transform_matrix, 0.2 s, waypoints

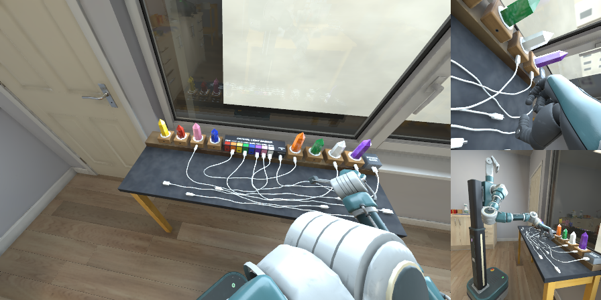R 98 -643 91, -35 -31 -88, 46 -88 14, 9, tips 17 30 106, 18 64 108, 6 43 74, -10 40 66, -22 39 59. Base. Head -35 48. Camera 113 -50 696, 55 -38 -74, -57 -82 0
matrix: 0.821 0.455 -0.345 0.098 0.355 -0.880 -0.315 -0.643 -0.447 0.136 -0.884 0.091; gripper: 0.009; thumb: 0.017 0.030 0.106; index: 0.018 0.064 0.108; middle: 0.006 0.043 0.074; ring: -0.010 0.040 0.066; little: -0.022 0.039 0.059
base: 0.000 0.000 0.000
head: -0.608 0.839

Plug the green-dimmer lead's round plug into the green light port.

matrix: 0.611 0.673 -0.417 0.069 0.543 -0.739 -0.397 -0.656 -0.576 0.016 -0.817 0.045; middle: 0.006 0.043 0.075; little: -0.021 0.039 0.059
base: 0.000 0.000 -0.001
